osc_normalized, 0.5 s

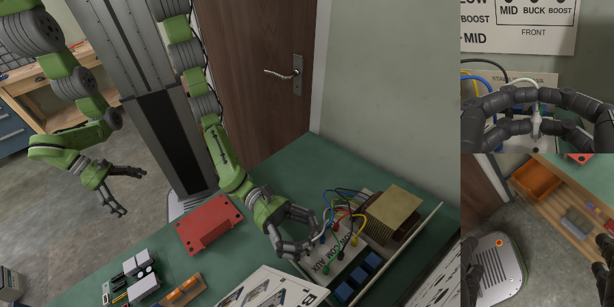R 365 -105 53, 18 52 -83, 92 -38 -4, 126, tips 18 -74 147, 18 74 147, -18 74 147, -18 -74 147. L 719 333 91, 91 42 0, 42 -91 0, 0, tips 18 6 131, 18 -6 131, -18 -12 129, -18 10 129. Base. Camera 889 209 560, -74 4 -67, 23 95 -19

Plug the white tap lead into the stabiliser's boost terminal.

[0.000, 0.000, 0.000, 0.000, 0.000, 0.000, -1.00, 0.000, 0.000, 0.000, 0.000, 0.000, 0.000, 0.000, 0.000, 0.000, 0.000, 0.000, 0.000, 0.000, -0.005, -0.092, 0.000, 0.000, 0.000, 0.99, 0.000, 0.000, 0.000, 0.000, 0.000, 0.000, 0.000, 0.000, 0.000, 0.000, 0.000, 0.000, 0.000, 0.000, 0.000]
